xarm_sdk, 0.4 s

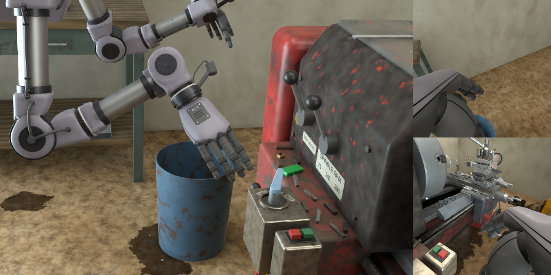R 430 -401 192, 45 9 -89, 30 -95 6, 96, tips 15 -12 123, 26 105 124, 5 106 125, -16 106 122, -40 102 103. L 537 428 191, 46 -4 -89, -9 -100 -1, 96, tips 15 12 123, 26 -105 124, 5 -106 125, -16 -106 122, -40 -102 103. Base. Camera 249 -1426 744, 11 89 -44, 99 -10 6
right.set_servo_cartesian([430.5, -400.6, 191.7, 176.2, -26.9, 19.3])
right.set_gripper_position(850)
right.move_thumb(15.0, -12.0, 123.1)
right.move_index(25.9, 105.4, 124.4)
right.move_middle(5.0, 106.3, 125.3)
right.move_ring(-16.1, 106.2, 121.7)
right.move_little(-39.7, 102.0, 103.2)
left.set_servo_cartesian([536.5, 428.4, 191.1, -179.7, -27.2, -5.2])
left.set_gripper_position(850)
left.move_thumb(15.0, 12.0, 123.1)
left.move_index(25.9, -105.4, 124.4)
left.move_middle(5.0, -106.2, 125.3)
left.move_ring(-16.1, -106.3, 121.7)
left.move_little(-39.7, -102.0, 103.2)
base.move(0.0, 0.0, 0.0)

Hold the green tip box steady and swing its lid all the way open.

right.set_servo_cartesian([430.0, -399.9, 191.4, 176.1, -27.0, 19.3])
left.set_servo_cartesian([536.0, 429.1, 191.3, -179.7, -27.2, -5.2])
base.move(-53.2, 48.0, -10.9)
